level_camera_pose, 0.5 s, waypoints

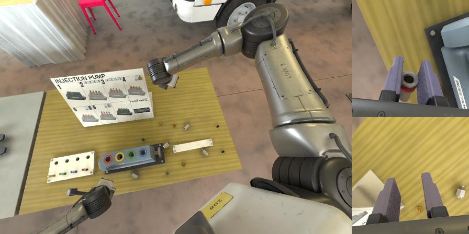R -26 519 403, 20 87 44, 91 0 -42, 33. L -338 678 -80, -38 91 14, 34 0 94, 23. Base. Camera 786, 0 93 38, 100 0 0
R493630351520587544591500458033 L415669230462591514534500594023 B500500500

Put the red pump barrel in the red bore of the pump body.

L416649240439562549563500578000
